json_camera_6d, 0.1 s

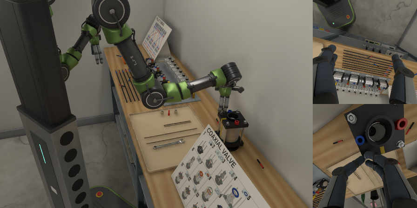R 320 22 1293, -1 84 54, -12 53 -84, 0, tips 0 -8 146, 12 8 147, -12 8 147. L -365 -286 1599, -1 83 55, -44 -50 75, 126, tips 0 75 145, 12 -74 147, -12 -74 147. Base. Camera 1780, 1 -83 -55
{"right": {"position": [0.320, 0.022, 1.293], "rotation": [0.993, 0.071, -0.096, -0.119, 0.532, -0.838], "gripper": 0.000, "thumb": [0.000, -0.008, 0.146], "index": [0.012, 0.008, 0.147], "middle": [-0.012, 0.008, 0.147]}, "left": {"position": [-0.365, -0.286, 1.599], "rotation": [-0.899, 0.238, -0.368, -0.438, -0.498, 0.749], "gripper": 0.126, "thumb": [0.000, 0.075, 0.145], "index": [0.012, -0.074, 0.147], "middle": [-0.012, -0.074, 0.147]}, "base": [0.000, 0.000, 0.000]}

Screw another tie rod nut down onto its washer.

{"right": {"position": [0.319, 0.030, 1.297], "rotation": [0.984, -0.093, 0.150, 0.176, 0.545, -0.819], "gripper": 0.000, "thumb": [0.000, -0.009, 0.146], "index": [0.012, 0.008, 0.146], "middle": [-0.012, 0.007, 0.147]}, "left": {"position": [-0.365, -0.286, 1.599], "rotation": [-0.899, 0.237, -0.368, -0.438, -0.498, 0.748], "gripper": 0.126, "thumb": [0.000, 0.075, 0.145], "index": [0.012, -0.074, 0.147], "middle": [-0.012, -0.074, 0.147]}, "base": [0.000, 0.000, 0.000]}
